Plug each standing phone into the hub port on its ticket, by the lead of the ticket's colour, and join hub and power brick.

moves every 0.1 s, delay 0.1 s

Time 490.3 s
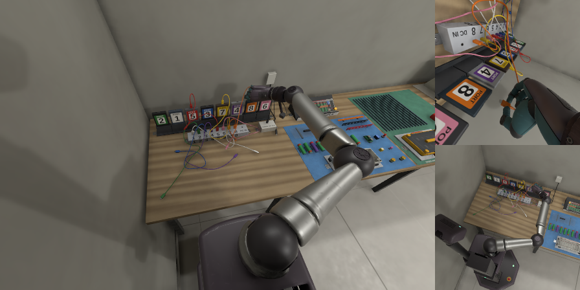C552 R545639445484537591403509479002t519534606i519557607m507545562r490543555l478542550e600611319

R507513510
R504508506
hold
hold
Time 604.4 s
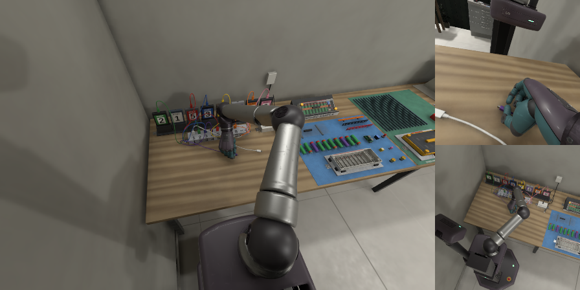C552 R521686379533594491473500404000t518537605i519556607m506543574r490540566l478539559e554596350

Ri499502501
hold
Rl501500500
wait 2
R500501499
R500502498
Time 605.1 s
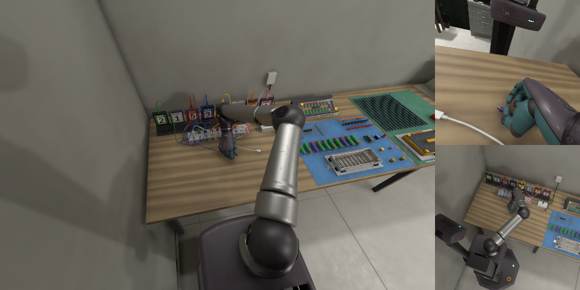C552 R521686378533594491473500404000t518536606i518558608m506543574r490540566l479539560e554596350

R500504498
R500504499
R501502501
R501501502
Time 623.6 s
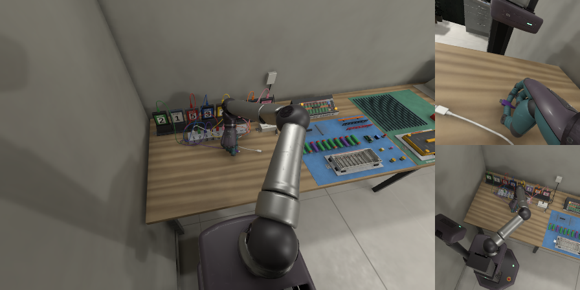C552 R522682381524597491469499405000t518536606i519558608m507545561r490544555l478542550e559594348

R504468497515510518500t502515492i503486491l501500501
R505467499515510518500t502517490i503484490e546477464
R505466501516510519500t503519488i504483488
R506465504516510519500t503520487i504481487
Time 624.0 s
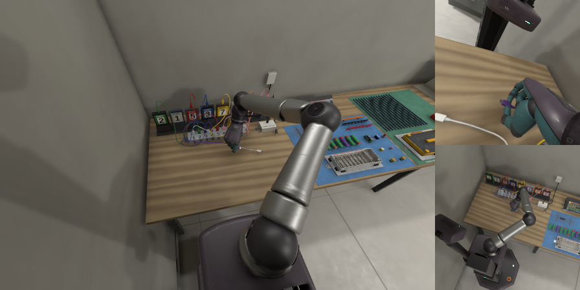C552 R522671381503600507457508410000t517537605i519558607m507545562r490544556l478542551e576583335

R506465507516510519500t503518489i503482488
R506465511516510518500t504519489i504482488
R506466514515510518500t503517490i503484489
R506467519515511519500t503513493i502487492r500500499
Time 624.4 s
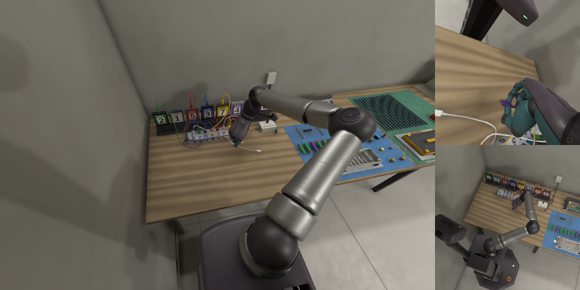C552 R523661384487597523447513416000t517537605i519558607m507545562r490544556l478542551e585580326

R506468522515511519500t502508496i502491495m500500499l500500499
R506469526515511519500
R507470529515511518500
R506473532515511518500m500500501l500500501
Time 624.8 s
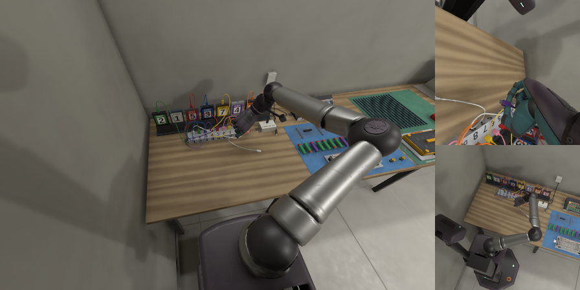C552 R525651391473587540435514426000t517536605i520558607m507545562r490543555l478542550e593581317

R506475535515512519500
R505478538515512519500
R504480541515512519500
R504483545515513518500t502510495r500500501l501500500
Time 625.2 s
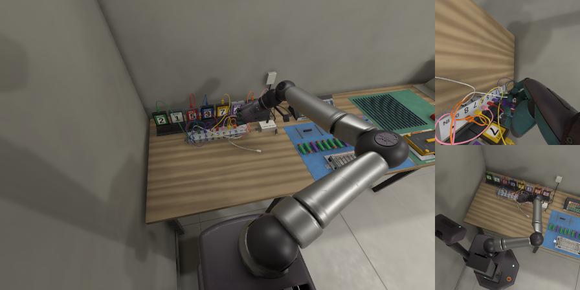C552 R526642402463573557424511436000t517536605i519558607m507545562r490543555l478542551e599587313

R502486547515513518500t503509496
R500489550516513517500
R498492551516512516500t502512494i501490494
R496496550516511515500t502514492i502488492
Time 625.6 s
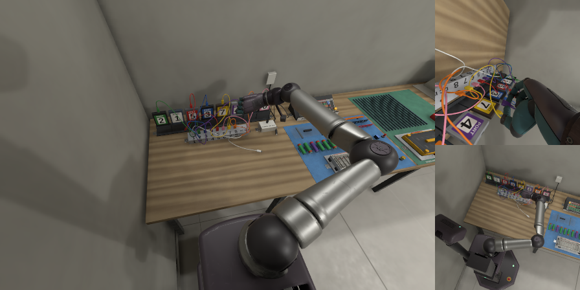C552 R527637418460555573414505449000t518536606i519558607m507545563r490543556l478542551e601598314

R495501548514510513500t503516491i503486492
R495507544512508510500t503518489i503484490
R496513539509506508500t503520488i504483489
R497517531t503519489
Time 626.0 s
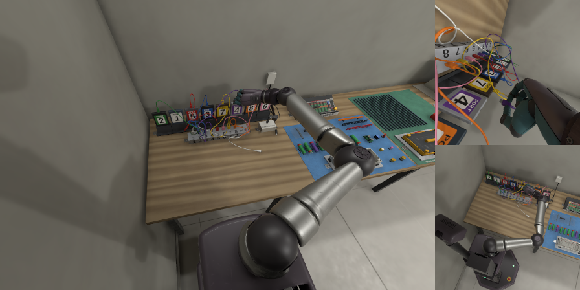C552 R526636434461537585409499459000t518537605i519558607m507545563r490543556l478542551e599611320

R498519523t503517491i503485491
R498515515t502512494i502489494m500500499r499500499l500500499
R499512510t502508496i502492496
hold
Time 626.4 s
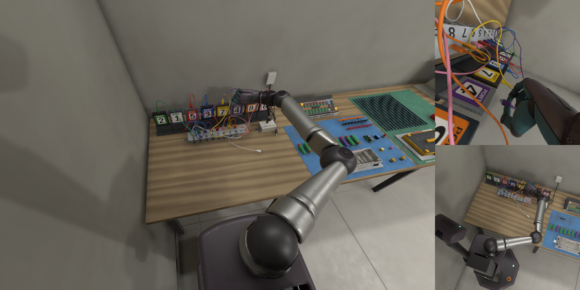C552 R526641443462531587408497461000t518537605i518558607m507545562r490543556l478542551e595619325

Rt501510495i502491495
hold
hold
R500501500501503501500
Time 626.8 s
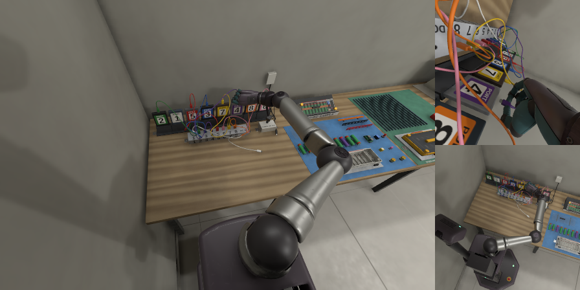C552 R526643444463531587408497461000t518536606i519558607m507545562r489543555l478542550e593620326

R501502500501505502500
R501504500502505502500
R501505500501504502500
R500505500501503501500
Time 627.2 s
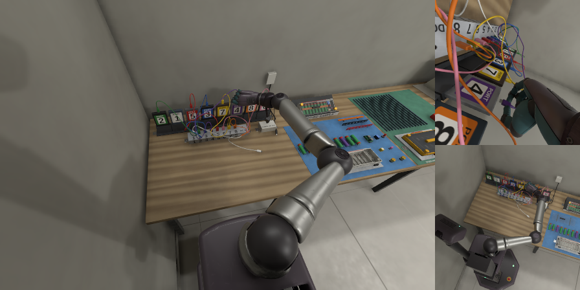C552 R526644445465530589406496465000t518536606i519558607m507545562r489543555l478542550e594622325

R500504499
hold
hold
Rt501511495i501489495m500500501r500500501l501500501
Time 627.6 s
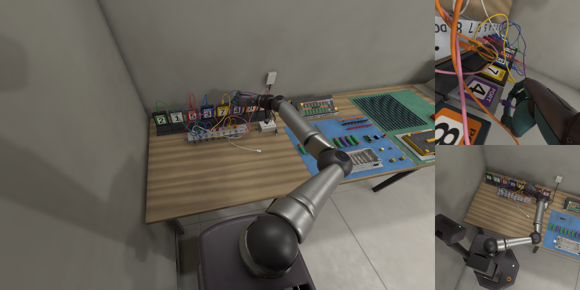C552 R526645445467529590406496467000t518537606i519558607m507545562r489543555l478542550e595623325

Rt502513493i502487493
Rt502515491i503486491
Rt503517490i504483490
Rt503519488i504482488
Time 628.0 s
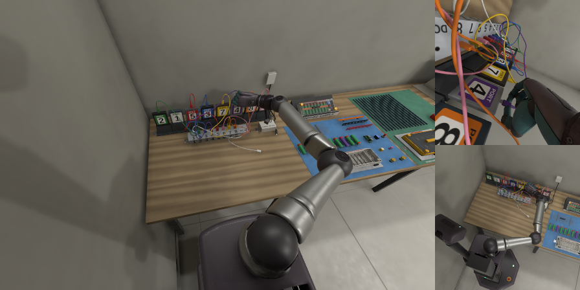C552 R526645445467529590406496467000t517537605i519558607m507545562r490543556l478542551e595623325

Rt504521487i505480487
R499501500
R498501500
R497501501
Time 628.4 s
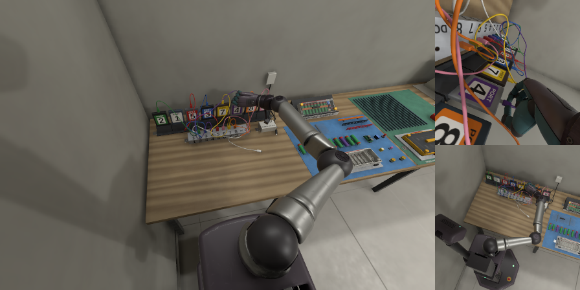C552 R526645445467529590406496467000t517537605i518558607m507545563r490543556l478542551e595623325

R496501501
R497501501
R499501500
hold
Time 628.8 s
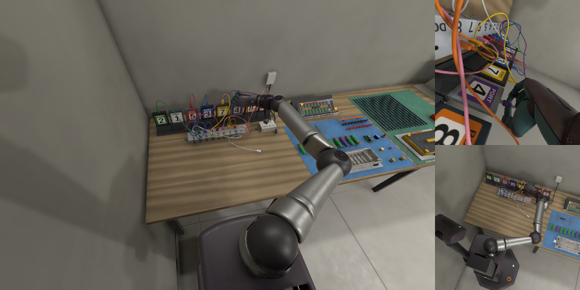C552 R526645446468529590406496467000t516537605i518558607m507545563r490543556l478542551e594623326

hold
hold
hold
hold
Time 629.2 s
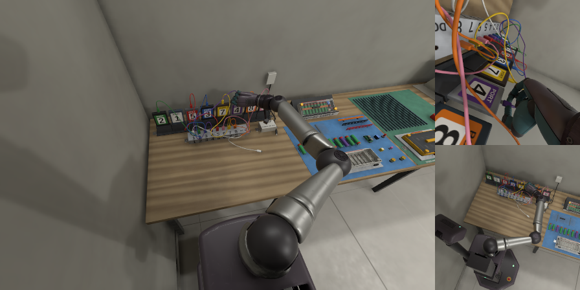C552 R526646446467529590406496467000t516537605i518558607m507545563r490543556l478542551e594623326

R499501499
hold
hold
R500500498
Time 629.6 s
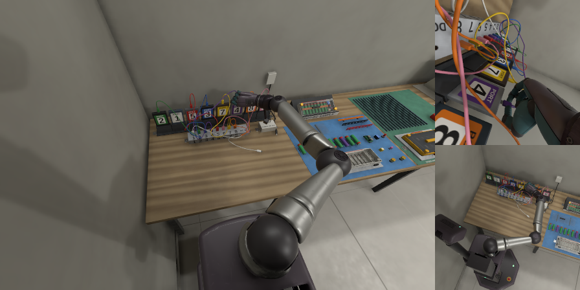C552 R526646446467529590406496467000t516537605i518558607m507545563r490543556l478542551e594623326

R500500497
hold
R500501499
R499501500
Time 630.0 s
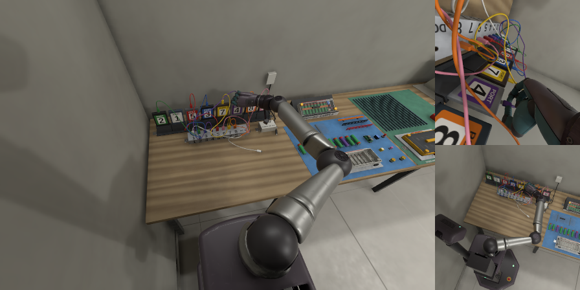C552 R526646445467529590406496467000t516537605i518558607m507545563r490543556l478542551e594623325

hold
hold
hold
hold
R500501500500497502500
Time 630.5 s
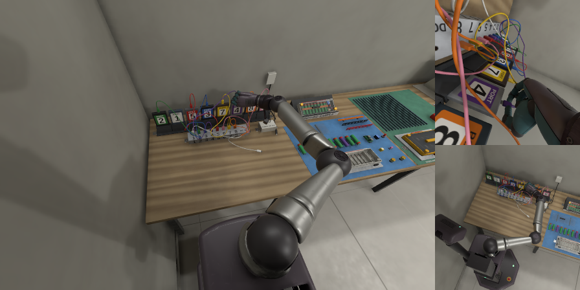C552 R525646446467529590406496467000t515537605i518558607m507545563r490543556l478542551e594623326

R500501499500495505500
R501502499500492508500
R502502499500490510500
R502502499500494510500
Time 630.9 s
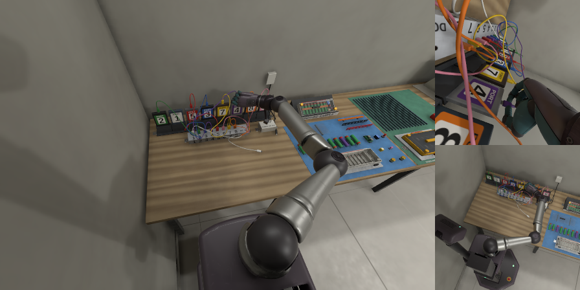C552 R525646446461527588408491462000t515538605i518558607m507545563r490543556l478542551e593626326

R501502499500500508500
R501502499500507505500
R500502499500512502500
R500502499500515501500
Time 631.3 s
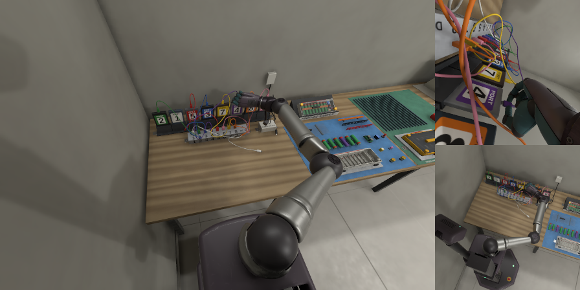C552 R526646446459524588409484462000t515538605i518558607m507545563r490543556l478542551e592630327

R500502499500516500500
R500502499500509500500
R501502499500502500500
R501502500501495500500
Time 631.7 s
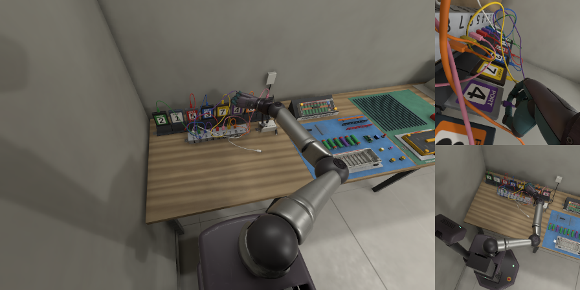C552 R526646446471524593405483475000t515538605i518558607m507545563r490543556l478542551e595631323

R500502500501492500500
R500502500500493500500
R500502499500495500500
hold
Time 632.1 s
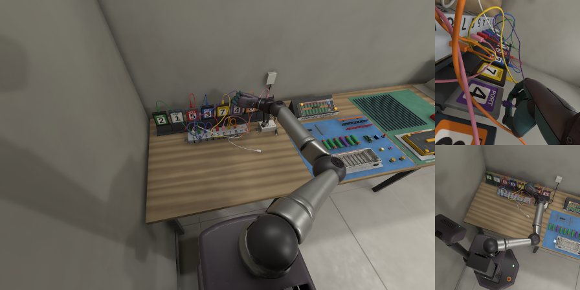C552 R526646446465524591407483469000t515538605i518558607m507545563r490543556l478542551e594631324

hold
hold
hold
R501502500500497502500
R501502500499495503500
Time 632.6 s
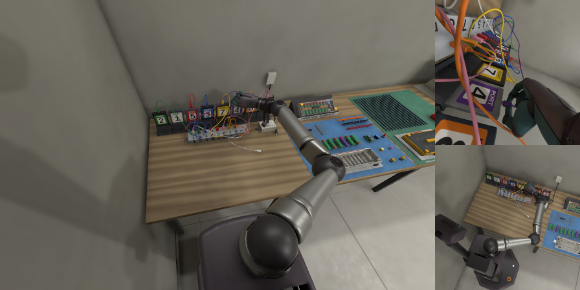C552 R526646446464524590407483467000t515538605i518558607m507545563r490543556l478542551e593631325

R501503500499494505500
R501504500499495505500
R501504499499501504500
R501504499500508502500
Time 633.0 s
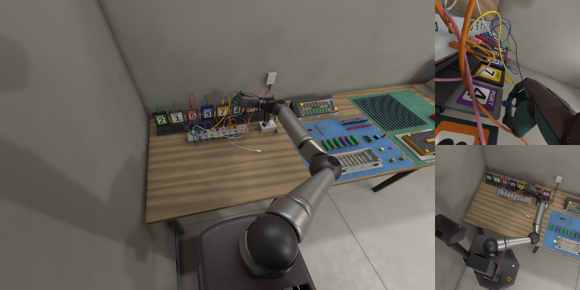C552 R526646446458523588410479462000t514538605i518558607m507545563r490543556l478542551e591633326

R501504499500512501500
R500504499500512500500
R501504499500505500500
R501504500500498500500
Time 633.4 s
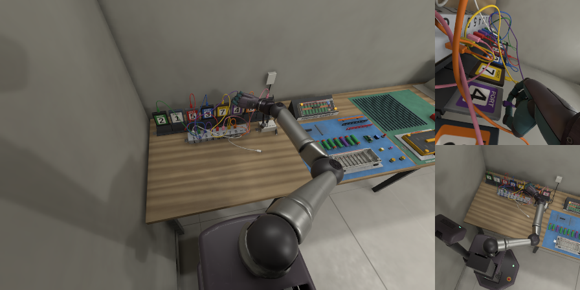C552 R526646446466523591407477471000t514538605i518558607m507545563r490543556l478542551e594634324

R501505500500495500500
R500506500500495500500
R500506500
hold
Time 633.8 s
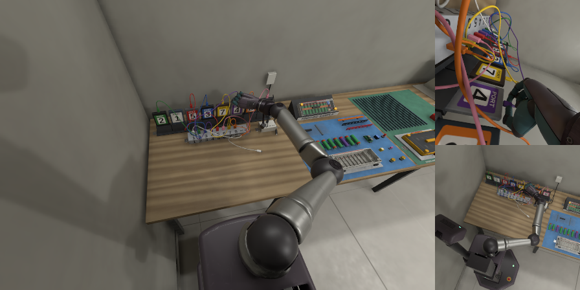C552 R526647446464523590408477469000t514538605i518558607m507545563r490543556l478542551e593634324

hold
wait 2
R500504500
R500505500
hold
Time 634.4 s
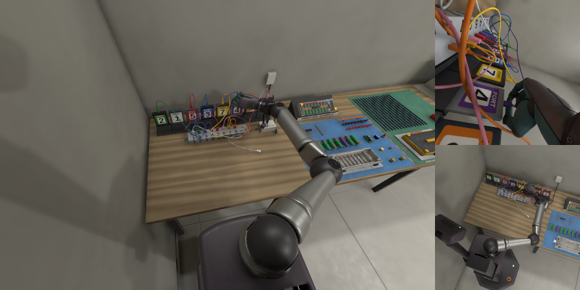C552 R526647446463523590408477468000t514538604i518558607m507545563r490543556l478542551e593634325

hold
R500504500t506517490i504482489m500500501
R500503500t505507497i502492495m500499505r500500503l500499501
R500501500t504495502i500504499m500501507r501496506l500499504
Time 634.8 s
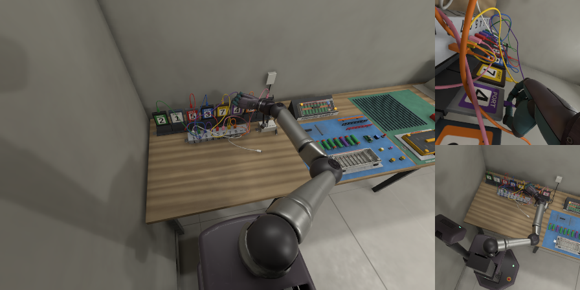C552 R526647446463523590408477468000t514538604i518558607m507545563r490543556l478542551e593634325

R501500500t503490502i499508500m500499509r501496507l501498505
R501499499t503489503i499508501m500499507r500498506l500499504
R501497496t502490502i499505501
R503495491t502493501l500500502
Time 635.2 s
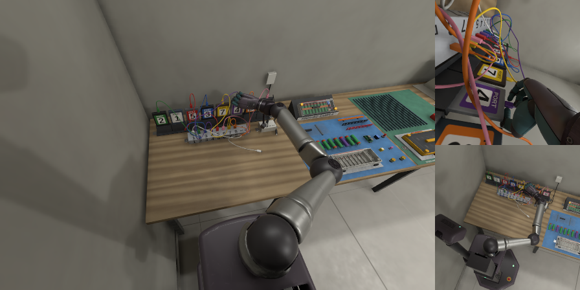C552 R526648446463524590408477468010t517530606i518565607m507544573r490539564l478540556e593634324

R506493486i500499500r500501502
R509491480500499499500i500499500l500500502
R512489474499498498500t501498499r500500501l500500501
R511487472497496496500t500502499
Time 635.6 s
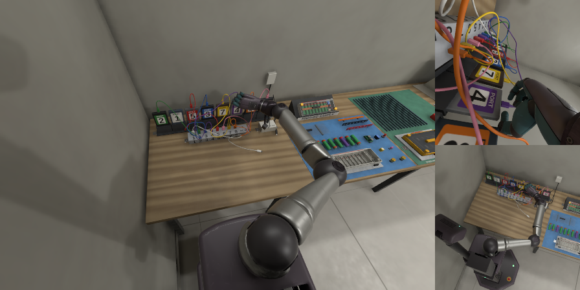C552 R528646442463523590408477468016t518524607i518566608m507544574r490540566l478540558e596633321

R511488472495494493500t499503499l501499501e516477485
R508490476492492490500t499503500e510468495
R506493480490489487500t499502500e504459502
R504494484488487485500e497454510
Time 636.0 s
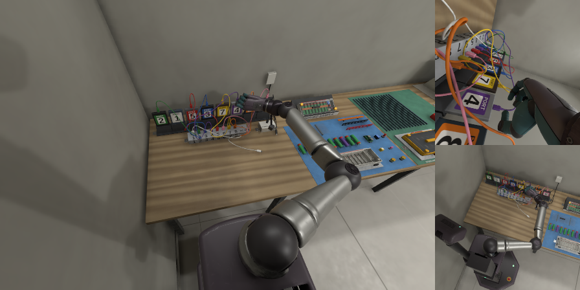C552 R531643434460530587409481464014t518526606i518566608m507544574r490540567l479539559e600627316

R503495486488486484500
R503496487487486483500
R503495487487487482500
R503495486487487482500
